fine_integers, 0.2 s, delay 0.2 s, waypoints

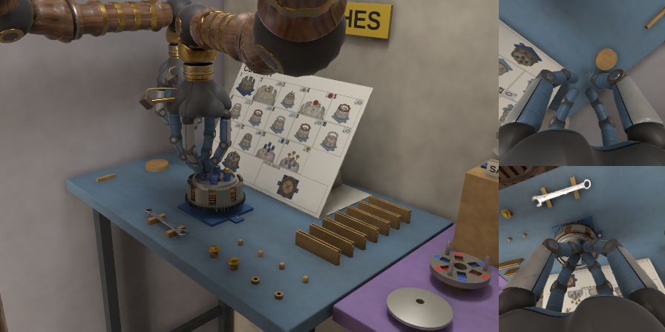R 498 405 931, 0 0 -100, 85 52 0, 11, tips 0 -16 179, 16 0 179, 1 14 178, -16 -1 179. L 614 642 934, 0 0 -100, -100 6 0, 26, tips 0 23 179, 23 0 179, 0 -23 179, -23 0 179. Base. Camera -72 -396 1307, 62 70 -36, 75 -66 1
49832,40531,93094,15330,27377,1,1054,0,-1593,17876,1616,11,17867,68,1421,17772,-1617,-101,17869,61368,64240,93356,-21573,22799,46,2612,0,2277,17909,2342,19,17883,1,-2294,17877,-2320,34,17869,0,0,0

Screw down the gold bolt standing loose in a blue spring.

49916,40495,93006,3705,31212,-6,1230,0,-1517,17807,1606,14,17842,4,1621,17880,-1604,-4,17873,61371,64244,93339,-21501,22862,43,2575,0,2150,17819,2346,16,17864,1,-2327,17891,-2285,34,17875,14,-5,-6
